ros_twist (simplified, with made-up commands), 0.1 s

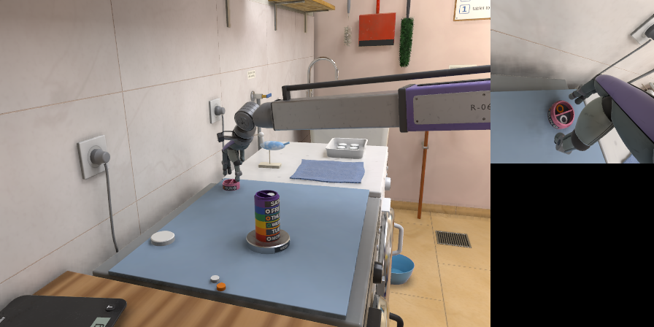R 937 -12 912, -1 1 -100, 89 -46 -1, 65, tips 15 7 122, 24 88 123, 6 88 123, -9 31 78, -18 32 70. Base. Camera 162 930 1307, 58 -76 -28, -80 -60 -4

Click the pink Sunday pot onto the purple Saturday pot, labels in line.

twist: {linear: {x: 0.025, y: -0.022, z: -0.011}, angular: {x: 0.00, y: 0.00, z: 0.00}}
gripper: {position: 0.065}
thumb: {thumb_x: 0.000, thumb_y: 0.000, thumb_z: 0.000}
index: {index_x: 0.000, index_y: 0.000, index_z: 0.000}
middle: {middle_x: 0.000, middle_y: 0.000, middle_z: 0.000}
ring: {ring_x: 0.000, ring_y: 0.000, ring_z: 0.000}
little: {little_x: 0.000, little_y: 0.000, little_z: 0.000}
cmd_vel: {linear: {x: 0.000, y: 0.000}, angular: {z: 0.00}}
